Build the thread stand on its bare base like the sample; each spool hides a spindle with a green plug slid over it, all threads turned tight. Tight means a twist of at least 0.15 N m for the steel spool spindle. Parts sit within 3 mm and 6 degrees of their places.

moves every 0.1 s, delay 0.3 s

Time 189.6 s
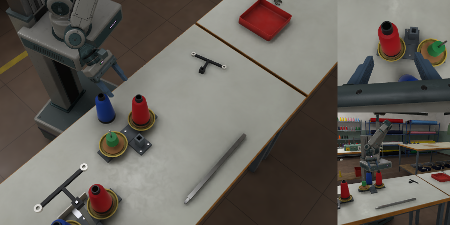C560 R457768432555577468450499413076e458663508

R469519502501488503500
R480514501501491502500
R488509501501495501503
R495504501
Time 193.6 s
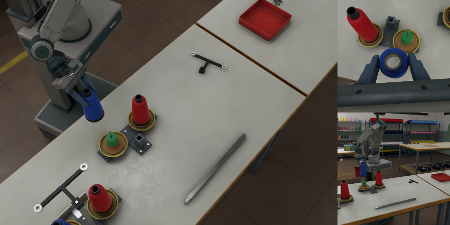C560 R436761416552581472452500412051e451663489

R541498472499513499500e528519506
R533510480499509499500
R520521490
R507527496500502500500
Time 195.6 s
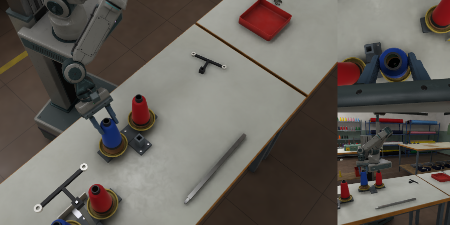C560 R453776395540581457427500432051e470682484

hold
hold
R500500500500500500500
hold
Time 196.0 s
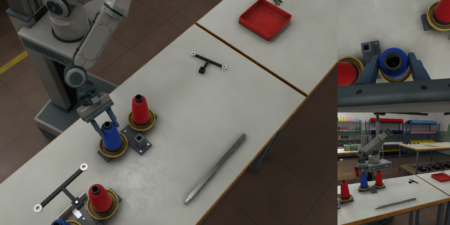C560 R453781395540580457427500432051e472685481

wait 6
R500500500500500500518
hold
hold
hold
hold
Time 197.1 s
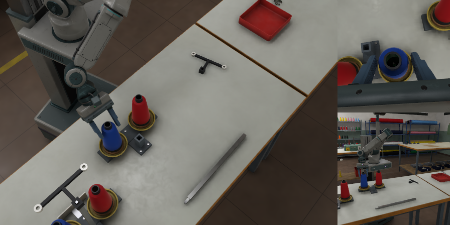C560 R453781395540581457427500432069e472685481

R497497503
R494494507
R487484514
R480473522500499501500
R480464522497490509500e488474528
R488462516493478520497e498483535
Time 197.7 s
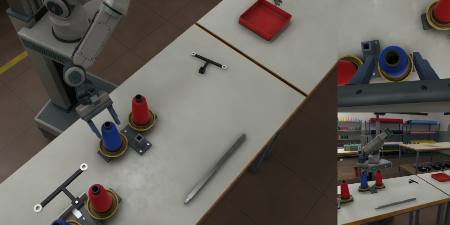C560 R452780396540580456427500432069e471684482

R504471509492467528500e509496535
R517482506492463530500e515506532
R526491505494461529500e518512526
R531495505496460527496e518514522
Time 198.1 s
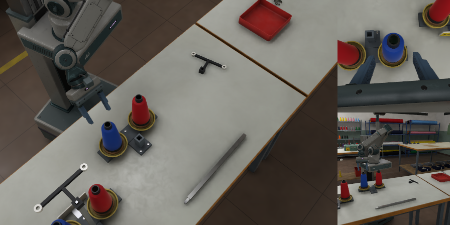C560 R445768404536583458437488423066e467675492

R534497506498459525500e515513516
R534499506500458523500e512512512
R536499507502457521500e509509507
R537500507504456520496e506508502
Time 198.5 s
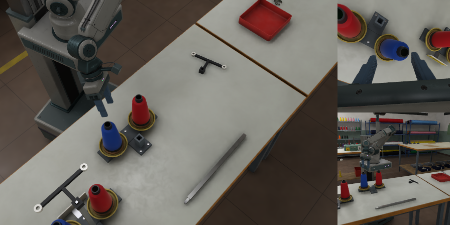C560 R454762407521592466495466406062e473678503

R538500507506455517500e503505497
R538501508508454514500e502504492
R538502508509454511500
R538503508510454509495
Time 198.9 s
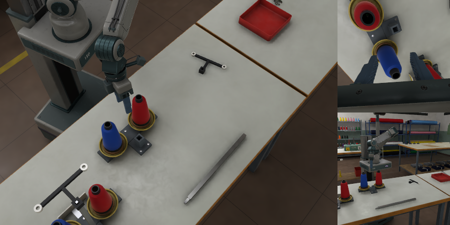C560 R468762409509597477558476422058e477682507

R537504508510454506500
R536506507511453503500e499505478
R536508508512453500500e499508475
R536510508513454498496e499510473
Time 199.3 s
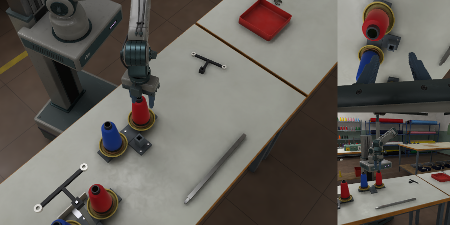C560 R484763413502600493596496472053e478683503

R535511507513454494500e498510471
R534512507512454491500e498512470
R534514507512454488500e498514471
R533516508511455485497e498517470
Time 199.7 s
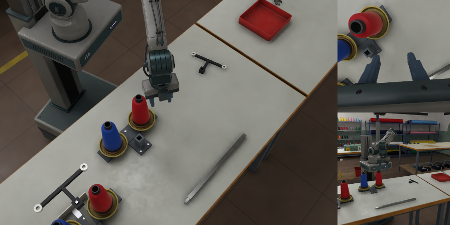C560 R497765415499600507596499529049e477686493

R532518507511456482500e498519470
R531519507510457480500
R531520506508458478500
R531521507507459475496
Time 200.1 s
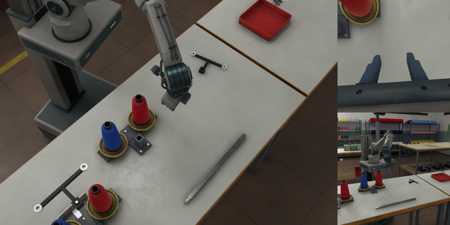C560 R512771418502596526551476582046e477692481

R530522506506461472500
R529523506504462471500
R528524505502464469500e500532478
R527525505501466468500
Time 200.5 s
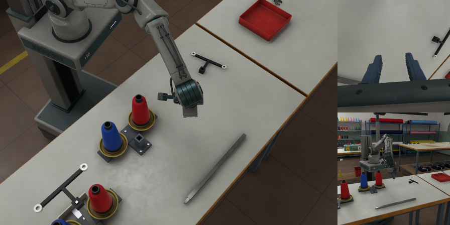C560 R525779421510590542488459591042e476701469

R523523504499470471500
R519519503498476475500
R515513503498483481500
R509509501499490487500
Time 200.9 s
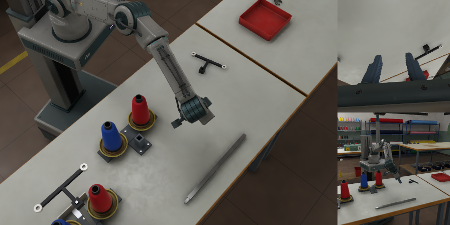C560 R536789423522581554431474567042e475714460

R505505500499495492500
hold
hold
hold
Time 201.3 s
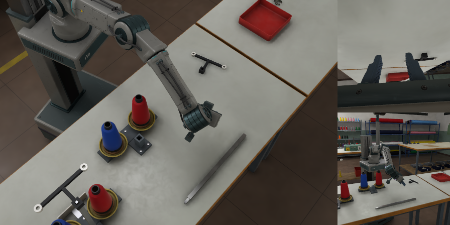C560 R542795424529576559412497547042e474722455

B501500499
B510500489
B525499473
B542498454
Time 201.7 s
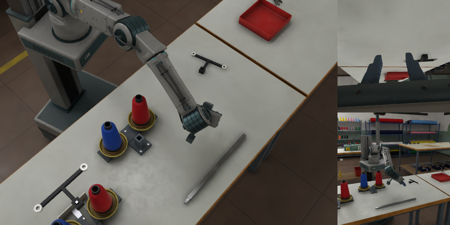C560 R543796424530575559411500545042e473723455

R500502497 B553497442
B558497439
R499500499 B557497441
B549498449
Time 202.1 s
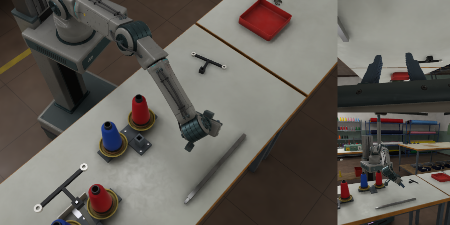C560 R543795411534575557414500551042e476722446

B536499462
R500498502 B518499480
hold
R501498503
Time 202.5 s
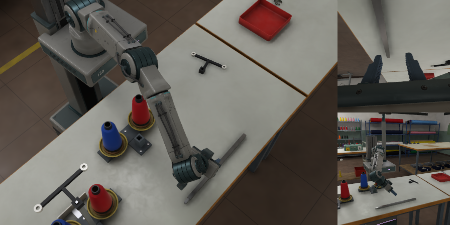C560 R541796374543575551424500565042e481723420

hold
hold
hold
hold
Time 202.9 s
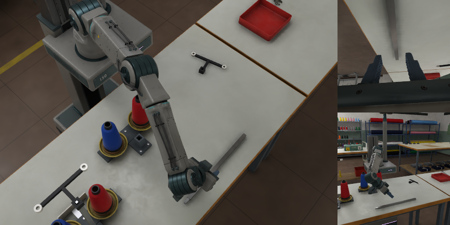C560 R540795367545575549426500567042e482722415

R500506500 B500500500
R500513501
R499526501
R500535502500499500500
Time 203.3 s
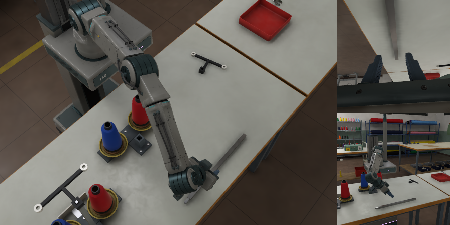C560 R540795368545575549426500567042e482722415

R503538505
R506533508
R507522509
R505514506
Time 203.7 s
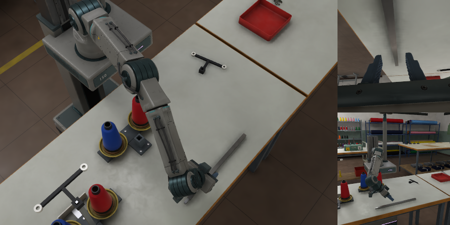C560 R540804368544575549426500567042e482728414

R503505503
hold
hold
hold
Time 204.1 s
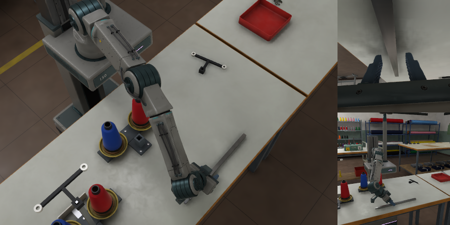C560 R543815371544575550425500566042e483734414

R500500500500500501460
R500500500500500501460
R500500500500500500469
hold
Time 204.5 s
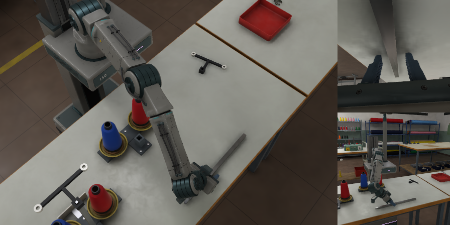C560 R543815371544575549425500566042e483734415

hold
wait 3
R500495500
R500488500
R500473500499500500500
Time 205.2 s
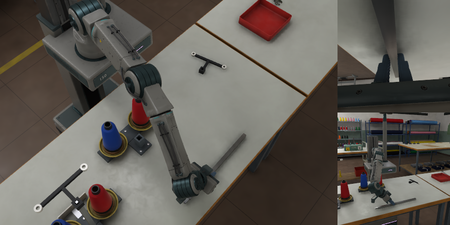C560 R543815371544575549425500566013e484734415

R497463502498500502500
R491457504494500506500e509450519
R484459506489500510500
R481460508486500512500
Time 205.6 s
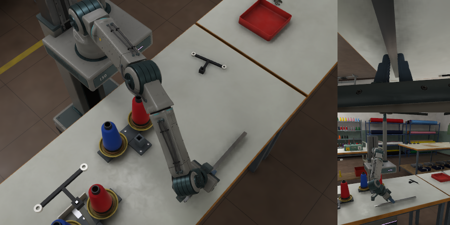C560 R543808371544576548425500567013e484729415

R478463509486500513500
R478465508486500513500
R478466507486499513500
R478465508486500513500
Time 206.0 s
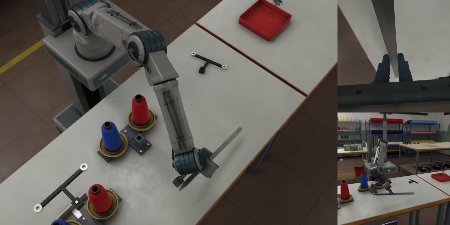C560 R537793374533588536426500567013e488707425

R478465508486500513500e507467541
R478465508486500513500
R478465508485500514500
R477466508485500514500
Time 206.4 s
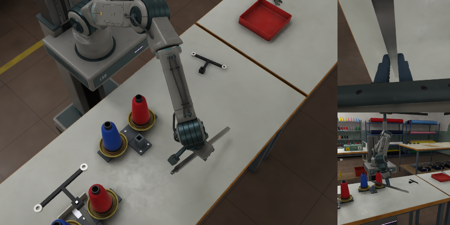C560 R529781376518596520426500567013e490689441

R476466508485500514500
R475467509486500513500
R474468510486500513500
R472469511486500513500e499486542
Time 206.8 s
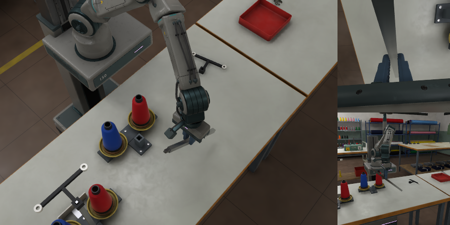C560 R519765380497600497426500567013e491677458

R471471512485501514500e500489543
R469473514485501514500e498490543
R467475515485500514500e496491542
R462480518486500514500e496494544
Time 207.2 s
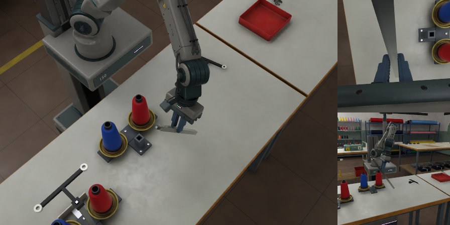C560 R509754384482596479426500567013e490670474

R459484520486500514500e497497546
R457487522486501513500e499502547
R459489521486501513500e503507546
R466499518489500511500e508512537
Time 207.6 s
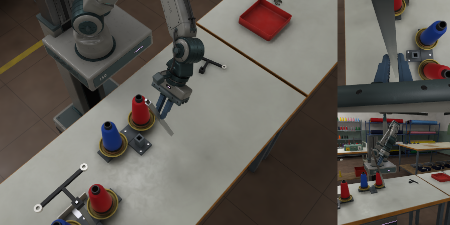C560 R494744391463583459426500567013e488666491

R476508513492500508500e512515526
R487512506e511513513
R495510502e508508503
R499506500500500501500e505504499
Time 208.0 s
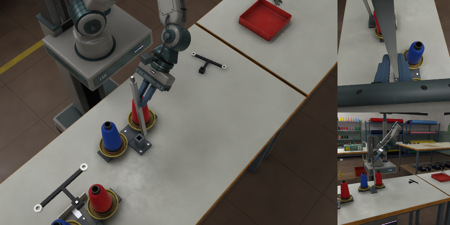C560 R479742399451568446426500568013e489668509

hold
R500500500
hold
hold
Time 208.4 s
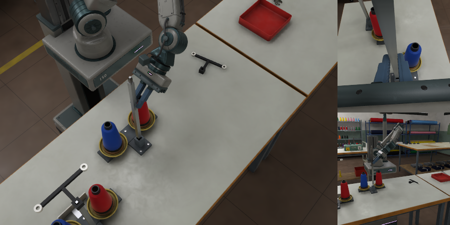C560 R477746400449566445427500568013e492671512

R500501500
R500503501499500500500
R499505501
R500505501499500500500
R500505500499500500500
R500505500
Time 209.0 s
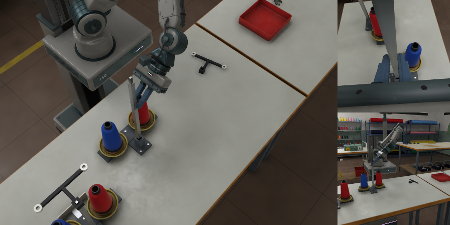C560 R477746400449566445427500568013e493672512

R499506500499500501500
R499506500
R500506500
R500500500
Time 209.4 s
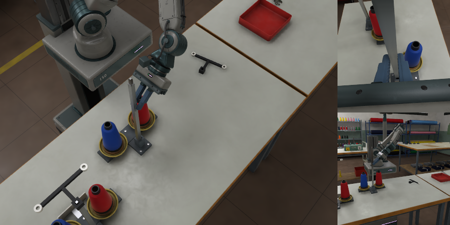C560 R477749400449565444427501568013e494673512

hold
hold
hold
hold
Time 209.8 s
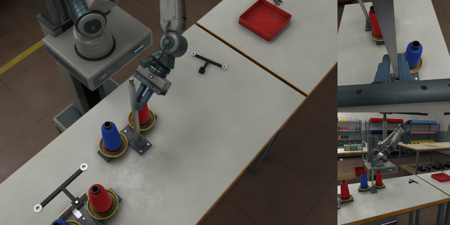C560 R477750400448564443427501568013e495675512

hold
R500494501
R500489501
R500487499
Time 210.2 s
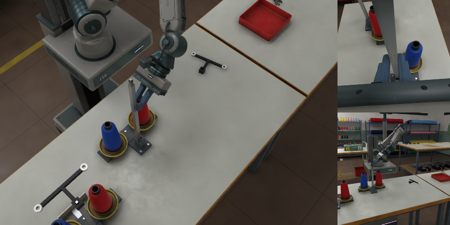C560 R476750400448564443427501568013e495674512

R500489498500501500500
hold
hold
hold
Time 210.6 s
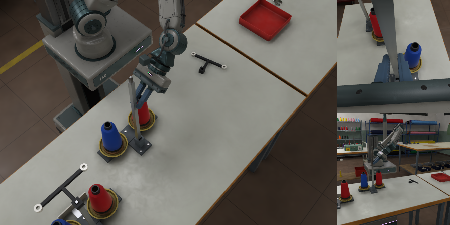C560 R476747400448564444427501568013e493672512

hold
R500501500
R499504501499499500500
R499505501
R499505501
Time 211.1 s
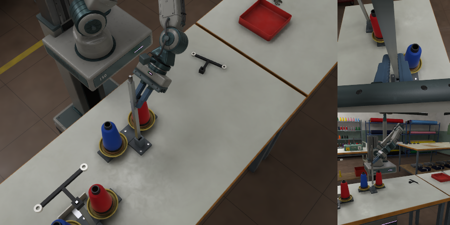C560 R477745400448564444427501568013e493672512

R500505500
R499506500499500501500
R500506501
R500506501
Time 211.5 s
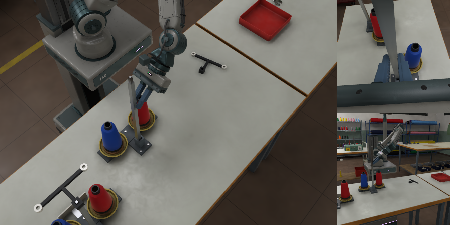C560 R476747400449564443426501568013e493673513

R500506500
R499506499
R500500500
hold
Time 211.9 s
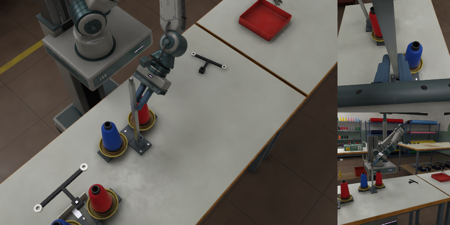C560 R476750400448563442426501568013e495674513

hold
hold
hold
hold
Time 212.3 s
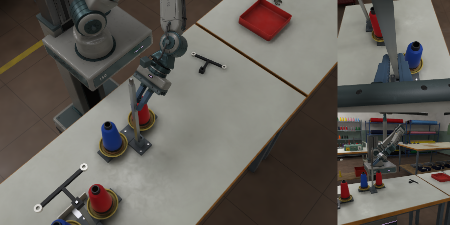C560 R476750400448563442426501568013e495675513

R500494500
R500489500
R500486499
R500489498
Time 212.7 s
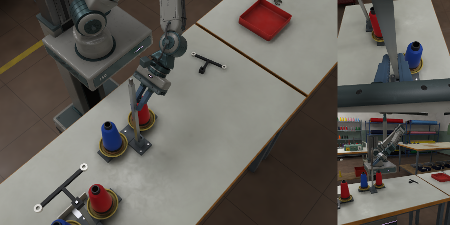C560 R476750400448563442426501568013e495675513

R501493498500501500500
hold
hold
hold
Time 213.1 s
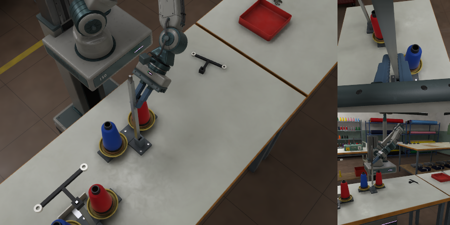C560 R476745400448563443427501568013e493672513

R499504501501499500500
R500508502
R500510502502499499500
R500509502
hold
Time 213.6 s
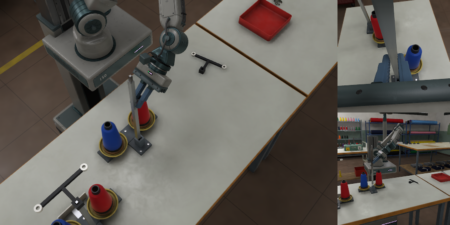C560 R476745400448564443427501568013e493672512

R499502501
hold
hold
hold
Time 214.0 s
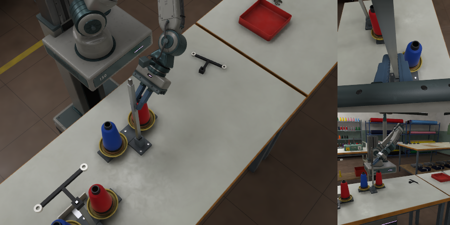C560 R476749400449565444426500567013e493672511

hold
R501501500
R501503501
R501505501
R500505500
R500505500
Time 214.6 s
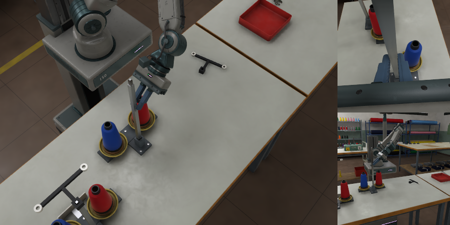C560 R477750400449565444426500567013e493672511

R500506500
R500506500
R500506500
R499505500
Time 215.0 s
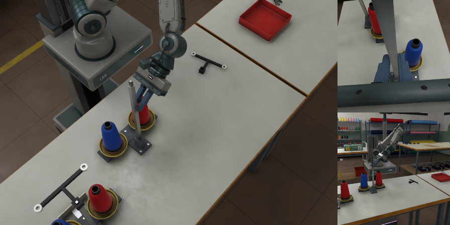C560 R477752401449565444426500567013e494673511

R499505500
R500505500
R500506500
R500506500
